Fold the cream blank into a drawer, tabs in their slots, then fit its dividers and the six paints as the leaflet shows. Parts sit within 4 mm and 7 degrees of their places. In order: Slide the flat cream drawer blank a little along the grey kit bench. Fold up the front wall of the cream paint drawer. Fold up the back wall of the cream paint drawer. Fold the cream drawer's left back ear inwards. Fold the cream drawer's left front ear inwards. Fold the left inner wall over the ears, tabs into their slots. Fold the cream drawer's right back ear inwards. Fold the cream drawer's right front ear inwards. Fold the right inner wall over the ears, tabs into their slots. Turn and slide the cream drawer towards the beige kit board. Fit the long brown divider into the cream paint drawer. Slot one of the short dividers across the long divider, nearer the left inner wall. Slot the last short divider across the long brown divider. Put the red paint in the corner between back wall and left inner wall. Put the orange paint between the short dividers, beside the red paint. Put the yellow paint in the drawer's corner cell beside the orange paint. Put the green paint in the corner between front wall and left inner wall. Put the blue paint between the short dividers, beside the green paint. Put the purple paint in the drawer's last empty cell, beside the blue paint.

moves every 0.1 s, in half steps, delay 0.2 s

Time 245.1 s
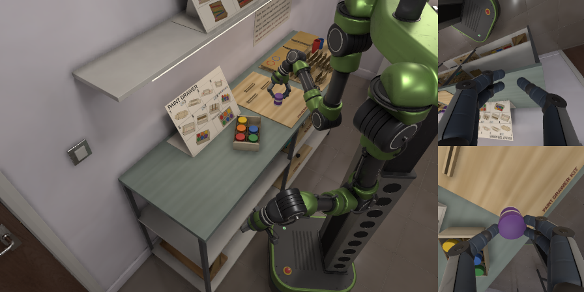C547 R574764585506600501600494506038t500473644i512528646m488527646e619735510 L530747388488593536410505456020t500519645i512482647m488482647e622734409

R384498409499468502500
R387502412499468502500
R409510428499474502500
R434518448499482502500
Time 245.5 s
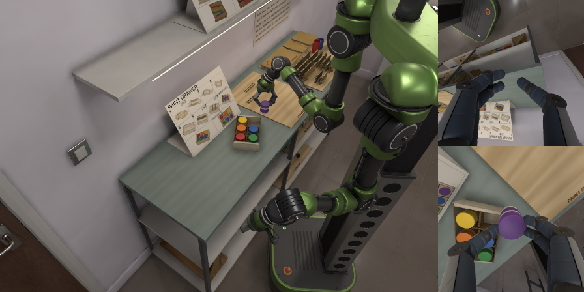C547 R556764571506600502597494522038t500473644i512528646m488527646e620735509 L530747388488593536410505456020t500519645i512482647m488482647e622734409

R465516472499490502500
R485510488
hold
Rm500479493
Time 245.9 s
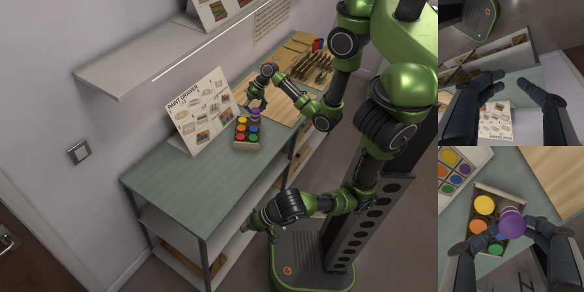C547 R545767563506600502594494533038t500473644i512528646m488527646e620735511 L530747388488593536410505456020t500519645i512482647m488482647e622734409

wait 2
R502504501
R504512501
R504530501
R504546499
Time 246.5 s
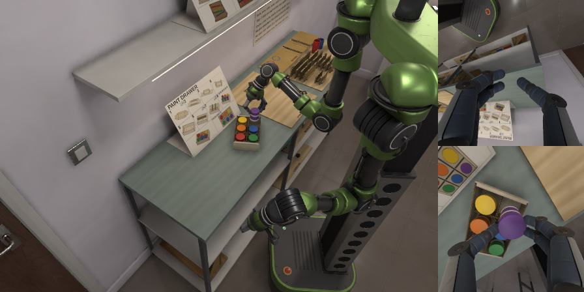C547 R545767563505600502594494533038t500473644i512528646m488527646e620735511 L530747388488592536410505456020t500519645i512482647m488482647e622734409

R503558499
R503562499
R502556501
R503546499
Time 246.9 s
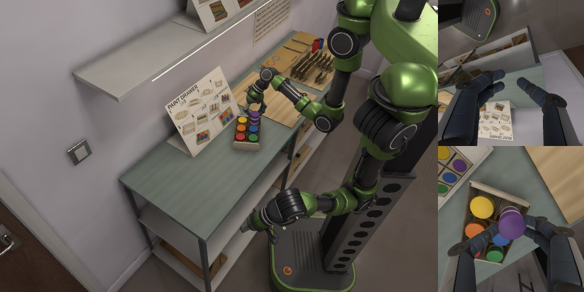C547 R545774563505600502594494533038t500473644i512528646m488527646e621735510 L530747388488592536410505456020t500519645i512482647m488482647e622734409

R503528499
R503514499
hold
hold
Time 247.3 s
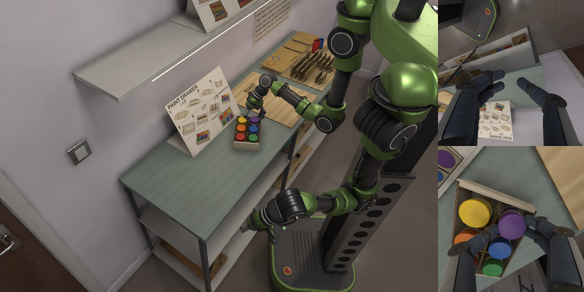C547 R545783563505600502594494533038t500473644i512528646m488527646e622735509 L530747388488592536410505456020t500519645i512482647m488482647e622734409

hold
Rt500518495i500483496m500484496
R502500501t500506499i500494499m500494499
Rt500499500i500501500m500501500
R503494499t500498500i500502500m500502500
R503474499t500498500i500504500m500504500
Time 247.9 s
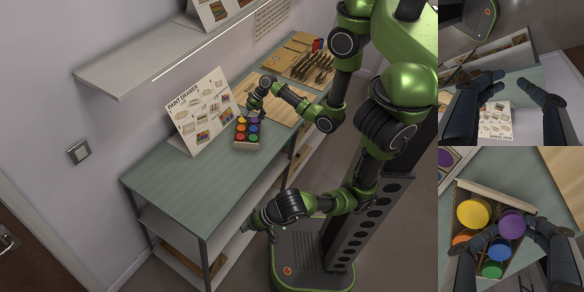C547 R545784563505600502594494533039t500472645i512529647m488528647e622735509 L530747388488592536410505456020t500519645i512482647m488482647e622734409

R500450494t500497500i500504500m500505500
R489430466507502505500t500492500i500507500m500508500
R476422432514504509500
R469420405519506511500
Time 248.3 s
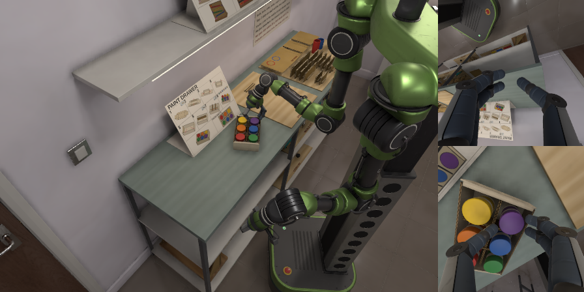C547 R545779562505600502594495533046t500469645i512532647m488532647e622735509 L530747388488592536410505456020t500519645i512482647m488482647e622734409

R466418396521506512500
R466418396521506512500
R464420400521506512500
R470432414517504511500
